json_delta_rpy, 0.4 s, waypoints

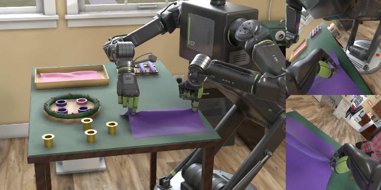R 455 82 52, 0 -1 -100, 37 93 -1, 0, tips 16 37 123, 17 51 123, 7 45 62, -10 42 56, -22 42 51. L 243 163 51, 0 -1 -100, 38 92 0, 0, tips 16 -37 124, 17 -51 124, 7 -45 63, -10 -43 56, -22 -42 51. Base. Camera 1216 1365 720, -49 -79 -38, -85 53 1

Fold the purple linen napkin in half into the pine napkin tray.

{"right": {"position": {"x": -0.3, "y": 0.1, "z": 48.5}, "rotation": {"roll": 0.7, "pitch": 0.0, "yaw": 0.0}, "thumb": {"thumb_x": 0.8, "thumb_y": 8.4, "thumb_z": -2.8}, "index": {"index_x": 0.7, "index_y": -5.0, "index_z": -1.9}, "middle": {"middle_x": 0.0, "middle_y": 0.1, "middle_z": 0.0}, "ring": {"ring_x": -0.1, "ring_y": -0.2, "ring_z": 0.2}, "little": {"little_x": 0.3, "little_y": 0.0, "little_z": -0.1}}, "left": {"position": {"x": 0.1, "y": 0.8, "z": 47.3}, "rotation": {"roll": 0.0, "pitch": -0.2, "yaw": 0.5}, "thumb": {"thumb_x": 0.3, "thumb_y": -10.4, "thumb_z": -3.3}, "index": {"index_x": 1.4, "index_y": 8.3, "index_z": -3.3}, "middle": {"middle_x": 0.0, "middle_y": -0.1, "middle_z": 0.0}, "ring": {"ring_x": -0.1, "ring_y": -0.3, "ring_z": -0.2}, "little": {"little_x": 0.7, "little_y": 0.8, "little_z": 0.9}}, "base": {"forward": -0.1, "left": -0.5, "turn_left": 0.0}}
